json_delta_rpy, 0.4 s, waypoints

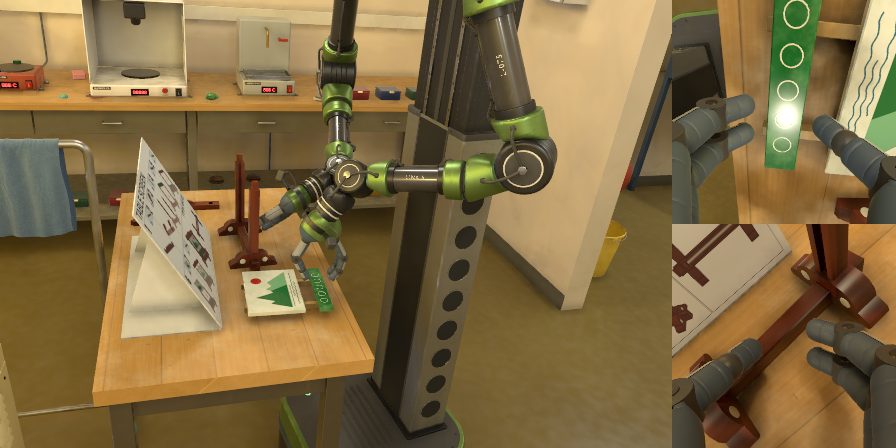R 312 -142 63, 65 -36 -66, -65 -72 -25, 31, tips 0 -25 145, 12 24 147, -12 24 147. L 249 95 49, -3 1 -100, 98 -19 -3, 41, tips 0 30 145, 12 -29 146, -12 -29 146. Base. Camera 704 1096 721, -39 -81 -45, -91 40 8

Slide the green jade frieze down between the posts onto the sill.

{"right": {"position": {"x": -0.1, "y": 0.1, "z": 0.0}, "rotation": {"roll": -0.3, "pitch": -0.3, "yaw": 0.4}, "thumb": {"thumb_x": 0.0, "thumb_y": -0.3, "thumb_z": 0.1}, "index": {"index_x": 0.0, "index_y": -0.1, "index_z": 0.1}, "middle": {"middle_x": 0.0, "middle_y": -0.2, "middle_z": 0.0}}, "left": {"position": {"x": 0.7, "y": -0.3, "z": -25.3}, "rotation": {"roll": -0.3, "pitch": 0.3, "yaw": 0.1}, "thumb": {"thumb_x": 0.0, "thumb_y": 0.1, "thumb_z": 0.0}, "index": {"index_x": 0.0, "index_y": -0.4, "index_z": -0.2}, "middle": {"middle_x": 0.0, "middle_y": 0.1, "middle_z": 0.1}}, "base": {"forward": 0.1, "left": 0.1, "turn_left": 0.0}}
